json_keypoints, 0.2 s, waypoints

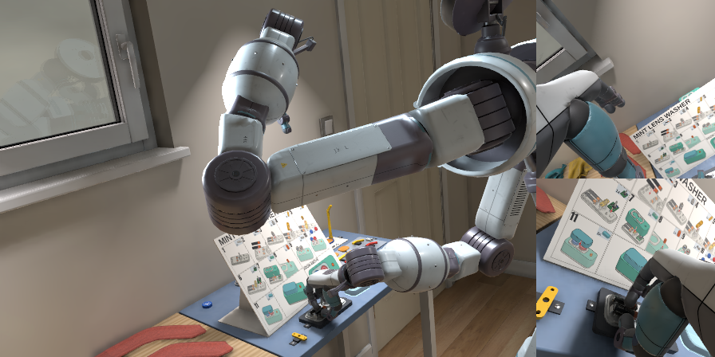R 478 214 22, 27 -6 -96, 94 -21 28, 5, tips 24 40 133, 27 73 135, 9 56 78. L 536 272 560, 0 0 -100, -100 0 0, 119, tips 22 14 152, 30 -130 154, 6 -130 154. Base. Camera -348 1169 740, 69 -69 -24, -72 -68 -14
{"right": {"points": [446.0, 220.8, 137.7, 466.8, 216.4, 18.9, 490.0, 211.1, 25.8], "thumb": [24.3, 39.5, 133.0], "index": [26.8, 73.3, 135.2], "middle": [8.9, 56.0, 78.2]}, "left": {"points": [535.9, 272.5, 679.9, 466.3, 272.4, 559.9, 605.3, 272.4, 559.8], "thumb": [21.5, 13.7, 151.9], "index": [29.9, -129.6, 153.6], "middle": [5.8, -130.1, 154.5]}, "base": [0.0, 0.0, 0.000]}

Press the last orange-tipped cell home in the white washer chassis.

{"right": {"points": [446.8, 220.6, 138.9, 467.3, 216.3, 20.2, 489.2, 211.3, 26.4], "thumb": [24.3, 41.5, 133.0], "index": [26.3, 73.9, 135.2], "middle": [8.9, 56.0, 80.2]}, "base": [-0.1, 0.0, 0.000]}
